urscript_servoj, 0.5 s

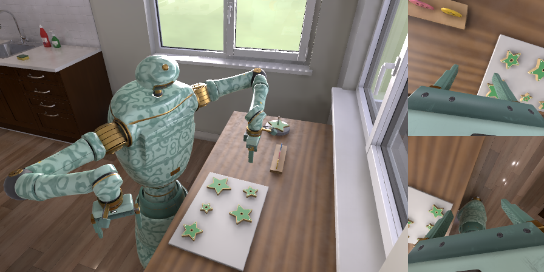R joints 144 89 -119 128 142 -125 114, 363 -396 222, 0 -1 -100, -50 -86 1, 110. L joints 122 66 -118 130 117 -93 113, 398 285 134, 1 1 -100, 39 -92 0, 78. Torso joints 247. Base. Camera 955 -594 943, -58 58 -56, 72 69 -4
servoj([2.5100, 1.5460, -2.0734, 2.2292, 2.4858, -2.1775, 1.9812]) # right
rq_move(0) # right
servoj([2.1341, 1.1603, -2.0611, 2.2748, 2.0484, -1.6268, 1.9726]) # left
rq_move(74) # left
set_torso([0.247])
set_base([0.000, 0.000, 0.0000])

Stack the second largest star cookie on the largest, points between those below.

servoj([2.5154, 1.5480, -2.0693, 2.2295, 2.4958, -2.1864, 1.9863]) # right
servoj([2.0408, 0.7541, -2.0665, 2.4072, 1.8693, -1.4448, 2.3785]) # left
set_torso([0.245])
